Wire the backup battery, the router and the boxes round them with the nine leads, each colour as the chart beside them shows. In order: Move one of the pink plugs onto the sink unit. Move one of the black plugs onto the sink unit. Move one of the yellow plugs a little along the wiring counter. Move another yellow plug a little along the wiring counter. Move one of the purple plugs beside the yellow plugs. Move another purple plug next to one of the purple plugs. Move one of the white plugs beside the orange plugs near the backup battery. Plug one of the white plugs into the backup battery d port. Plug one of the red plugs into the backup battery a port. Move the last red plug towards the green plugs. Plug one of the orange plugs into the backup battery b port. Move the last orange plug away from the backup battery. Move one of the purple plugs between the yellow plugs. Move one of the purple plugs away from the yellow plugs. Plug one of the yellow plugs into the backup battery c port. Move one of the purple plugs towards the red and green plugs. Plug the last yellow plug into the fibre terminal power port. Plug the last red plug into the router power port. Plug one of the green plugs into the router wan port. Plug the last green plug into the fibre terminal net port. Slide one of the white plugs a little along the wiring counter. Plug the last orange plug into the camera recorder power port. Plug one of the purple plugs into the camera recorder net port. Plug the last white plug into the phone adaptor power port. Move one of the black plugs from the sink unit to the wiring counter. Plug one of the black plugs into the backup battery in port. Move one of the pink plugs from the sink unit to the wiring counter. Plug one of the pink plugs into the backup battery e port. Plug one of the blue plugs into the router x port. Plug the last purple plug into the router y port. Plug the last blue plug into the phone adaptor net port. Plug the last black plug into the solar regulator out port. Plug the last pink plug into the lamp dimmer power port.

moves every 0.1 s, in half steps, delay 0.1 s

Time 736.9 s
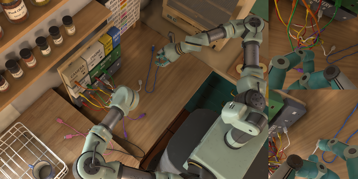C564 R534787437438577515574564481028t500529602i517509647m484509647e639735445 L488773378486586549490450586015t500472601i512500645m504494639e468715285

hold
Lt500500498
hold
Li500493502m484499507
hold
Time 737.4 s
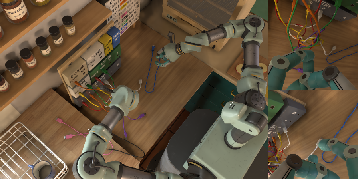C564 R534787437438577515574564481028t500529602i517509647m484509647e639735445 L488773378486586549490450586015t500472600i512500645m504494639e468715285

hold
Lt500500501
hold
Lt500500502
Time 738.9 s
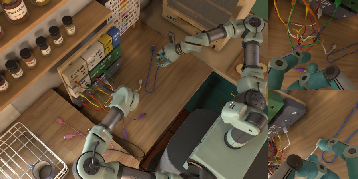C564 R534787437438577515574564481028t500529602i517509647m484509647e639735445 L490774377489587549494450587020t500472601i511494647m489493646e468716285

L543532480499540496500
L547538479498544494500t500500498
L547540479496546495500
L547544481496548495500
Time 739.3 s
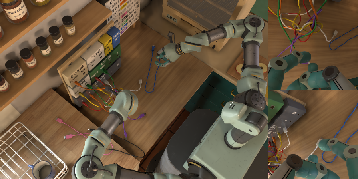C564 R534787437438577515574564481028t500529602i517509647m484509647e639735445 L497780375502587549512452587020t500472600i511494647m489493646e466722283

L546544483496548495500
L543546482496548495500
L538548483495548497500t500500501
L535552486496548498500
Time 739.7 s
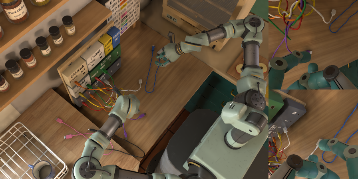C564 R534787437438577515574564481028t500529602i517509647m484509647e639735445 L504788372516588544534453582020t500472600i511494647m489493646e465727283

L534560490496548498500t500500502
L532568491497548497500t500500502
L526582494499548498500
L520592496499548498500t500500498e500556534
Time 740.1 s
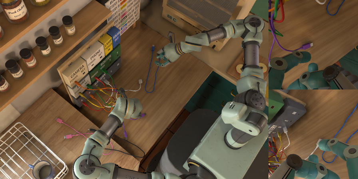C564 R534787437438577515574564481028t500529602i517509647m484509647e639735445 L510799371528589536554454571020t500472602i511494647m489493646e464734287

L513600500500548500500t500501497
L508598504500546500500
L504590505500540500500
L501576504500534500500
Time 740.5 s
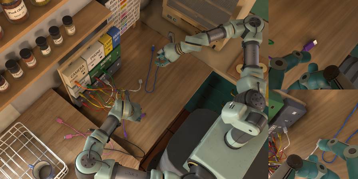C564 R534787437438577515574564481028t500529602i517509647m484509647e639735445 L511815371536589528570455555020t500473599i511494647m489493646e464744292

L500556503500524500500t500500501
L500536500501516502500t500499502
L502518499
Lt500499502
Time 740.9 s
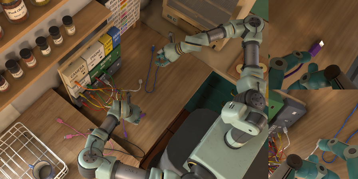C564 R534787437438577515574564481028t500529602i517509647m484509647e639735445 L511823372539589523576455547020t500472601i511494647m489493646e465748295

hold
Lt500500499
Lt500501498
hold
L502500496504496499500
L502508493510490497500
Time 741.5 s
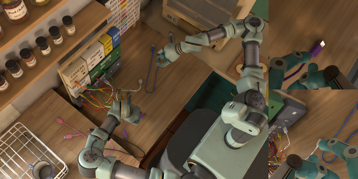C564 R534787437438577515574564481028t500529602i517509647m484509647e639735445 L511823372538589524576455546020t500472600i511494647m489493646e465749295

L504516489515484496500
L505522488517482496500t500499501
L507524489513484497500t500499502
L506522495509490498500t500499502
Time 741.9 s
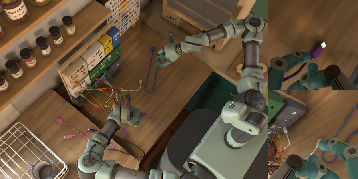C564 R534787437438577515574564481028t500529602i517509647m484509647e639735445 L512826371538586533572450549020t500472600i511494647m489493646e464753289

L506518498
Lt500501499
Lt500501498
hold
